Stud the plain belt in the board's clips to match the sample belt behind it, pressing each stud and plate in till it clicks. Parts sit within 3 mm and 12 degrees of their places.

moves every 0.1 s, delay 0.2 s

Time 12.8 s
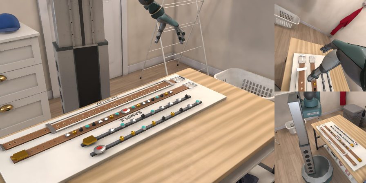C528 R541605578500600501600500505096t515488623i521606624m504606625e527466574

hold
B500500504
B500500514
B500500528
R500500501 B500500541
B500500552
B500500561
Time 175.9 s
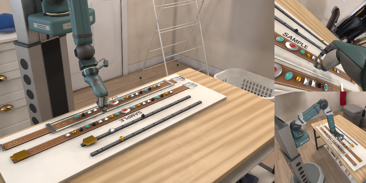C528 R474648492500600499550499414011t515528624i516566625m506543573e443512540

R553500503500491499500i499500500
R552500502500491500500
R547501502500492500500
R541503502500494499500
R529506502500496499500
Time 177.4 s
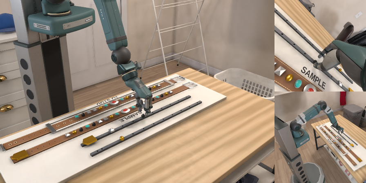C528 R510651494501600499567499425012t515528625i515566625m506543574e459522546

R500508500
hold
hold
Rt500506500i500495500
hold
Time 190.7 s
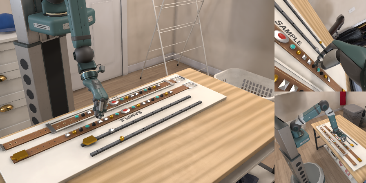C528 R465648482486598487564499423002t515535624i516560625m506544569e438513537

R480500507491490508500
R480501507491491508500
R479502507491491508500
R479502507491492508500
R479501506490493507500
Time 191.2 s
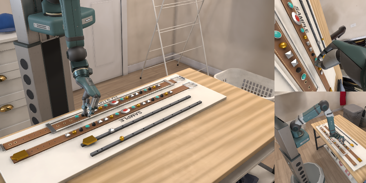C528 R453648485474590465579499439002t516535624i516560625m506544569e434513535

R479501506490494507500
R479503506490495507500
R481504506490495507500
R484505505490496506500
R488506504491496505500
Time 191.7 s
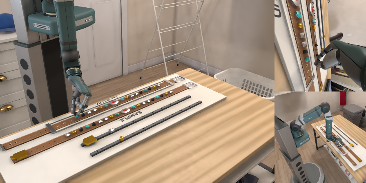C528 R443648488469579448585499448002t516535624i516560625m506544569e432516533

R493507502493497504500
R497508501496498502500
R499508501
R499506500
hold
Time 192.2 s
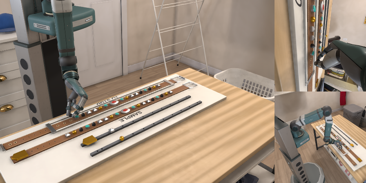C528 R439652489467570436588499453002t516535624i516560625m506544569e431524529

R500501500500500500500
hold
hold
hold
R499505501
R498509502
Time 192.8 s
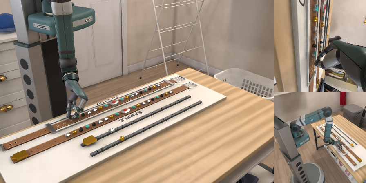C528 R439653489467569436588499453002t516535624i516560625m506544569e431526528

R499508501
R500504500
R500501500
Ri500498499
Rt500501500i500499500
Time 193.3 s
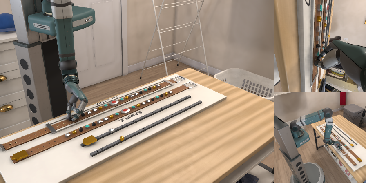C528 R438656489467569436588499453002t516535624i516560625m506544569e431529527

Rt500499500i500501500
Rt500496500i500503500
Rt500495500i500505500
hold
Rt500497500i500502500m500500502
Rm500499503
Rm500499504
